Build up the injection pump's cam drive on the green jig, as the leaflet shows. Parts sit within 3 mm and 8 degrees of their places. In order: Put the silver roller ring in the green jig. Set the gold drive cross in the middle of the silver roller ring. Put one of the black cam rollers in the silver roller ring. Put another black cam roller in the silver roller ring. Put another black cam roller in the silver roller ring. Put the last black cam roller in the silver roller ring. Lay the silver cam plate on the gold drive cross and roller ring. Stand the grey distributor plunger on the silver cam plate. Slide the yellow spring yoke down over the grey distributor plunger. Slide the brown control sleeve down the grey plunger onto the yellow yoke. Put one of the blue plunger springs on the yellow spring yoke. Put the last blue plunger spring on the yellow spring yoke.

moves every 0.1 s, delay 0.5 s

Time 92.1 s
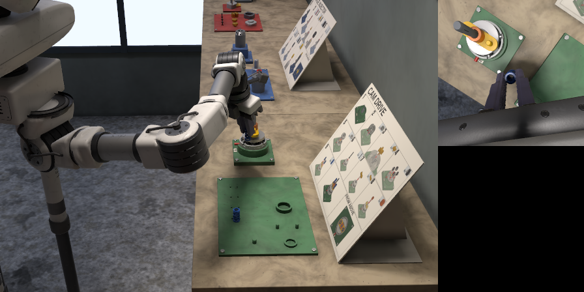C529 R519683595522595523572500431017e478639493

hold
hold
hold
R500502499
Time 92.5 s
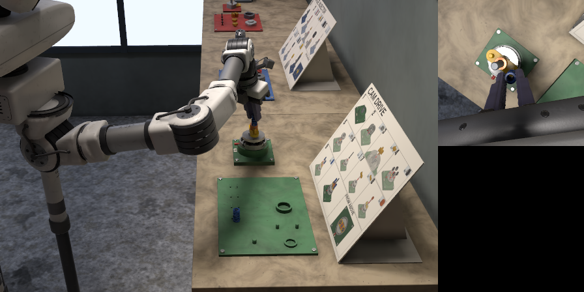C529 R524681608521595524576499435017e483638508

R500504499
R500507500
R500509501
R500510501
R500509500
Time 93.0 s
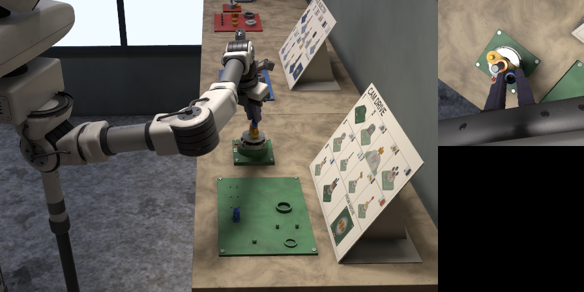C529 R524682608521595524576500435017e484639509

R499506500
hold
R500500500
hold
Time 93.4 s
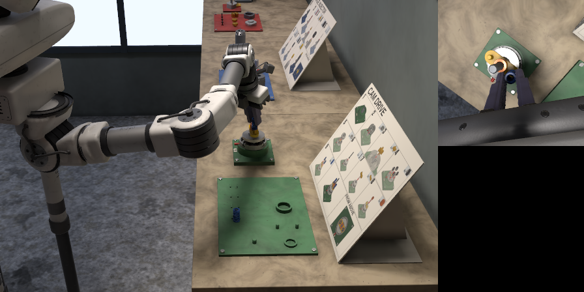C529 R524684608521595524576500435017e484640509

R500500500500500500510
R500500500500500500506
hold
hold
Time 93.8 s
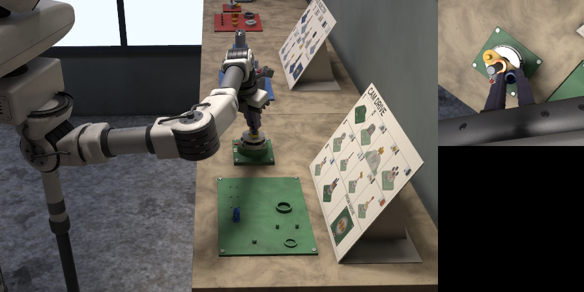C529 R524687608521595524576500435017e484641508

hold
hold
R500498500
R500489500e500498501
R499480497e499495500
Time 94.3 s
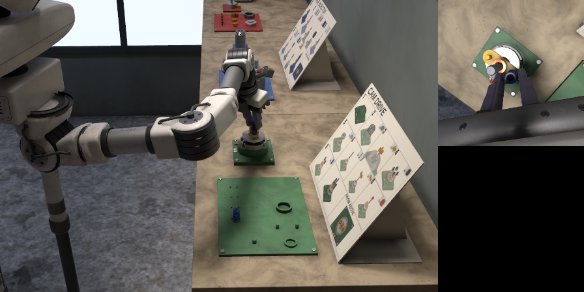C529 R524687608521595524576500435024e484641508

R496483481500502500500
R494492463500505500503
R492503452500506500500
R490511448500507500500
R489515447499507501500
